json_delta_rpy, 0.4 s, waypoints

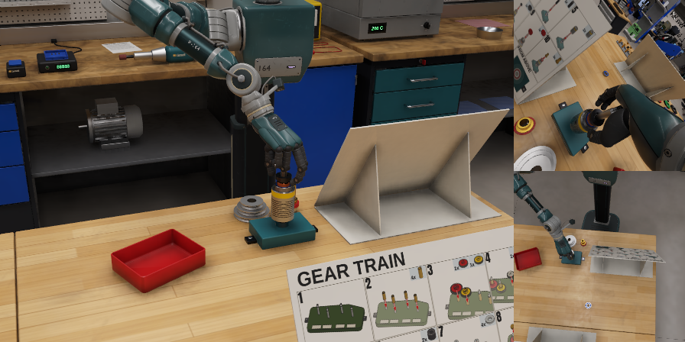R 540 -78 1016, 0 -1 -100, 78 62 0, 49, tips 15 14 124, 23 78 125, 6 79 125, -10 40 66, -22 39 60. Base. Camera 1737 -421 1583, -89 21 -41, 22 97 1

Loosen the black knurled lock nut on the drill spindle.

{"arm": {"position": {"x": 0.9, "y": -1.4, "z": -0.1}, "rotation": {"roll": 0.9, "pitch": -0.1, "yaw": -36.4}, "thumb": {"thumb_x": -0.1, "thumb_y": 0.1, "thumb_z": 0.0}, "index": {"index_x": 0.0, "index_y": -0.1, "index_z": 0.0}, "middle": {"middle_x": 0.0, "middle_y": 0.1, "middle_z": 0.0}, "ring": {"ring_x": 0.0, "ring_y": -0.2, "ring_z": 0.3}, "little": {"little_x": 0.2, "little_y": -0.1, "little_z": 0.1}}}
